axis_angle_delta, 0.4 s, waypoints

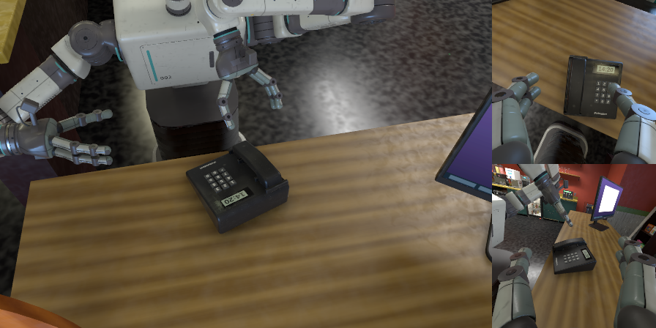R 567 -188 252, -3 99 -15, 97 6 22, 126, tips 0 -75 146, 12 74 147, -12 74 147. L 521 124 205, 60 22 -77, 36 -93 1, 104, tips 0 61 145, 12 -60 147, -12 -60 147. Camera 1122 -12 814, -60 12 -79, 20 98 0

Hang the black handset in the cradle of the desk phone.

right position: 0.0 0.0 0.0; rotation: -0.78 -0.63 -0.03 0.1
left position: -1.0 0.2 1.3; rotation: 0.13 0.79 0.60 0.2; gripper: 10.4; thumb: 0.0 -0.1 0.0; index: 0.0 0.0 0.0; middle: 0.0 0.0 0.0
